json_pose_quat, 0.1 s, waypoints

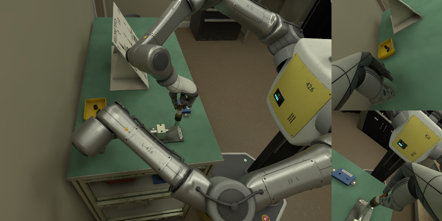R 520 -1 178, 0 0 -100, -100 -10 0, 3, tips 16 37 135, 17 63 136, 7 48 68, -11 46 60. L 799 104 77, 0 0 -100, -42 91 0, 17, tips 16 -32 134, 26 -65 135, 7 -66 135, -11 -47 60. Base. Camera 638 488 688, -9 -67 -74, -100 5 8
{"right": {"position": [0.520, -0.001, 0.178], "rotation": [0.002, 0.741, -0.672, 0.001], "gripper": 0.003, "thumb": [0.016, 0.037, 0.135], "index": [0.017, 0.063, 0.136], "middle": [0.007, 0.048, 0.068], "ring": [-0.011, 0.046, 0.060]}, "left": {"position": [0.799, 0.104, 0.077], "rotation": [0.000, 0.214, -0.977, 0.001], "gripper": 0.017, "thumb": [0.016, -0.032, 0.134], "index": [0.026, -0.065, 0.135], "middle": [0.007, -0.066, 0.135], "ring": [-0.011, -0.047, 0.060]}, "base": [0.000, 0.000, 0.000]}

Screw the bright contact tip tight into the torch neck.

{"right": {"position": [0.521, -0.001, 0.177], "rotation": [0.000, 0.742, -0.671, -0.001], "gripper": 0.004, "thumb": [0.016, 0.037, 0.134], "index": [0.017, 0.065, 0.136]}, "left": {"rotation": [0.005, 0.210, -0.978, 0.003], "gripper": 0.001, "thumb": [0.015, -0.050, 0.129], "index": [0.024, -0.056, 0.132], "middle": [0.007, -0.058, 0.131], "ring": [-0.011, -0.045, 0.061]}}
